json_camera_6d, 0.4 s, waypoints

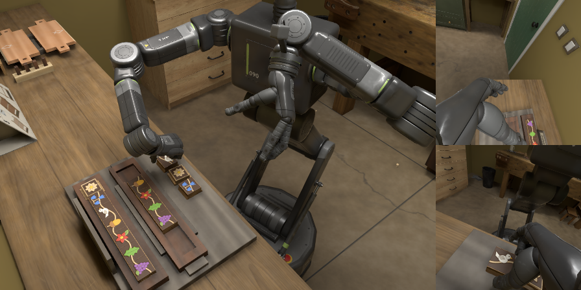R -169 29 1232, -18 49 86, 81 -42 41, 53, tips 15 0 124, 15 93 126, 6 44 74, -10 40 66, -21 39 60. L 60 -23 755, -74 62 24, -58 -78 23, 96, tips 15 12 123, 21 -106 124, 4 -106 125, -13 -107 122, -28 -104 102. Base. Camera 942, -2 -72 -69
{"right": {"position": [-0.169, 0.029, 1.232], "rotation": [-0.561, -0.765, 0.316, 0.808, -0.422, 0.411], "gripper": 0.053, "thumb": [0.015, 0.000, 0.124], "index": [0.015, 0.093, 0.126], "middle": [0.006, 0.044, 0.074], "ring": [-0.010, 0.040, 0.066], "little": [-0.021, 0.039, 0.060]}, "left": {"position": [0.060, -0.023, 0.755], "rotation": [-0.333, -0.027, -0.943, -0.580, -0.783, 0.227], "gripper": 0.096, "thumb": [0.015, 0.012, 0.123], "index": [0.021, -0.106, 0.124], "middle": [0.004, -0.106, 0.125], "ring": [-0.013, -0.107, 0.122], "little": [-0.028, -0.104, 0.102]}, "base": [0.000, 0.000, 0.000]}

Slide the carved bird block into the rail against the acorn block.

{"right": {"position": [-0.169, 0.035, 1.237], "rotation": [-0.560, -0.766, 0.316, 0.808, -0.422, 0.410], "gripper": 0.051, "thumb": [0.015, 0.003, 0.124], "index": [0.015, 0.091, 0.126], "middle": [0.006, 0.044, 0.074], "ring": [-0.010, 0.040, 0.065], "little": [-0.021, 0.039, 0.060]}, "left": {"position": [0.060, -0.023, 0.755], "rotation": [-0.333, -0.028, -0.942, -0.580, -0.782, 0.228], "gripper": 0.096, "thumb": [0.015, 0.012, 0.123], "index": [0.021, -0.106, 0.124], "middle": [0.004, -0.106, 0.125], "ring": [-0.013, -0.107, 0.122], "little": [-0.028, -0.104, 0.102]}, "base": [0.000, 0.000, 0.000]}
